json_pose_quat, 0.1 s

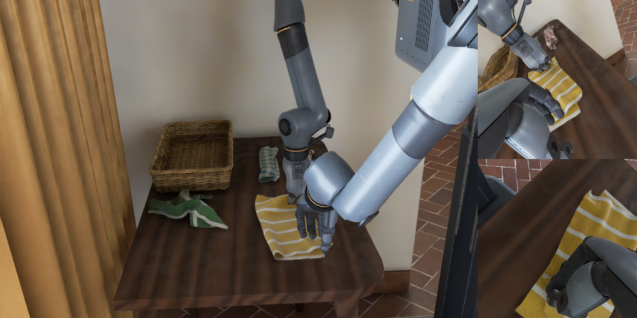R 363 -69 37, 0 -59 -80, -2 80 -59, 0, tips 16 36 122, 23 44 122, 6 48 125, -13 47 121. L 365 219 93, -1 0 -100, -8 100 0, 36, tips 17 -21 123, 26 -73 125, 6 -73 124, -15 -73 121. Base. Camera 538 1063 648, -1 -92 -40, -100 3 -4
{"right": {"position": [0.363, -0.069, 0.037], "rotation": [0.005, 0.011, -0.950, 0.313], "gripper": 0.000, "thumb": [0.016, 0.036, 0.122], "index": [0.023, 0.044, 0.122], "middle": [0.006, 0.048, 0.125], "ring": [-0.013, 0.047, 0.121]}, "left": {"position": [0.365, 0.219, 0.093], "rotation": [0.006, 0.040, -0.999, 0.002], "gripper": 0.036, "thumb": [0.017, -0.021, 0.123], "index": [0.026, -0.073, 0.125], "middle": [0.006, -0.073, 0.124], "ring": [-0.015, -0.073, 0.121]}, "base": [0.000, 0.000, 0.000]}

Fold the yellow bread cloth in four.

{"right": {"position": [0.364, -0.064, 0.034], "rotation": [0.003, 0.011, -0.953, 0.303], "thumb": [0.019, 0.052, 0.116], "index": [0.022, 0.036, 0.119], "middle": [0.006, 0.041, 0.122], "ring": [-0.013, 0.048, 0.121]}, "left": {"gripper": 0.035, "thumb": [0.017, -0.020, 0.123]}}
